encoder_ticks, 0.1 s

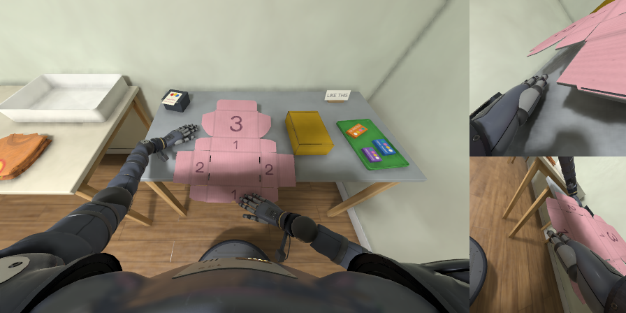R joints -13 46 -45 124 12 -37 3, 292 -107 707, 16 3 -99, 57 81 12, 30, tips 56 104 75, 26 144 97, 4 154 101, -18 145 97, -39 121 88. L joints 36 22 -16 37 100 -48 -92, 678 263 722, 35 -32 -88, -65 60 -47, 30, tips 55 -104 75, 27 -144 97, 5 -153 101, -18 -145 98, -40 -122 87. Torso joints 692. Base. Head 0 55. Camera 122 0 1392, 57 0 -82, 0 -100 0
1906,2567,1539,3459,2179,1622,2083,30,56,104,75,26,144,97,4,154,101,-18,145,97,-39,121,88,2458,2299,1869,2475,3187,1500,1006,30,55,-104,75,27,-144,97,5,-153,101,-18,-145,98,-40,-122,87,692,0,0,2048,2048,2674

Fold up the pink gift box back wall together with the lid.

1908,2567,1538,3459,2181,1618,2083,30,56,104,75,26,143,97,5,153,103,-17,145,98,-40,123,85,2466,2270,1852,2479,3168,1501,1013,30,55,-104,75,27,-144,96,5,-153,101,-18,-145,98,-40,-124,84,692,0,0,2048,2047,2674
